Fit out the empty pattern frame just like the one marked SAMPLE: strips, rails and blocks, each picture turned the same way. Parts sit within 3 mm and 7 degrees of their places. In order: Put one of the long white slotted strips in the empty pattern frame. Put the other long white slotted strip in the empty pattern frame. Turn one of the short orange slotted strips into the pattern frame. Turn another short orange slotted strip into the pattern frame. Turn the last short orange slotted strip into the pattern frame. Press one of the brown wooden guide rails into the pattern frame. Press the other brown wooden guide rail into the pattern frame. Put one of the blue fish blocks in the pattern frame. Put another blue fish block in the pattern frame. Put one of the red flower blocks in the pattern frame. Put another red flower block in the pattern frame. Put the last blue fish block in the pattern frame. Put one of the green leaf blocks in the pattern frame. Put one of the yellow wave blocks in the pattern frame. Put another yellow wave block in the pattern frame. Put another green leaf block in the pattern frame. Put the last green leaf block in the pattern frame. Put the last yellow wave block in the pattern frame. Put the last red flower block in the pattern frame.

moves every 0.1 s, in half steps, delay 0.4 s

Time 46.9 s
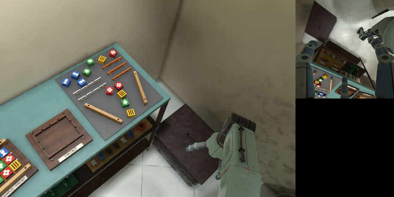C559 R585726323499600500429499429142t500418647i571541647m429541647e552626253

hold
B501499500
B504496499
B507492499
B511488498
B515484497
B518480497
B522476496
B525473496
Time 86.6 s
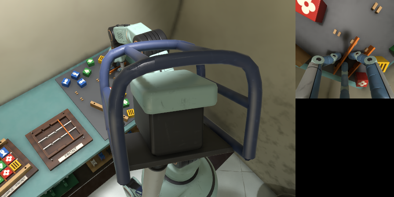C559 R492779460500600500435500576016t500484646i514508647m486508647e522664397

Rt500499500i496497500m501500500
Rt500499499i495497499m500500499
Ri494496499
Rt500506498i495496497m506496497
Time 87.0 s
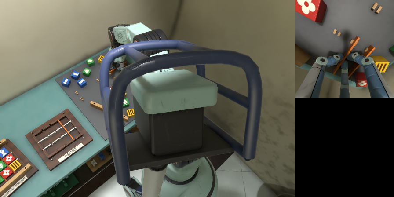C559 R492779460500600500435500576008t500489647i511507647m490506647e522664397

Rt500516492i485490489m518489489
Rt500523487i477485480m526485481
Rt500524485i474483477m526484479
R500498500m526484478
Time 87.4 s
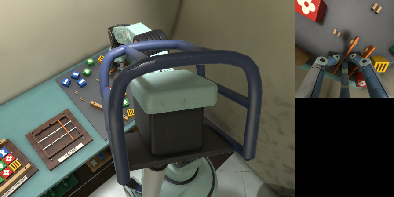C559 R492779460500600500435500576005t500488647i507505647m491506646e522664397

R500494500i474484477m525484478
R500480500
R498464499
R496448492500502500500
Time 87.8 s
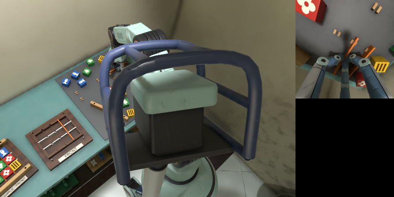C559 R492779460500600500435500576000t500490646i505504646m495504645e522664397

R489440479500508500500
R472452451502522501500
R456474422502534501500
R449490406500540500500
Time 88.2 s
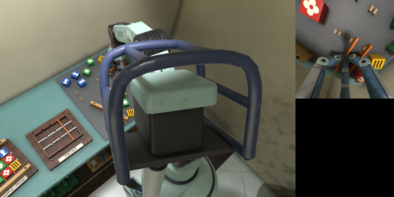C559 R491772459500600500435500576000t500490646i505504646m495504645e523660395

R443496399499544502500
R442500398499546502500
R443500399500546503500
R445500398500544503500
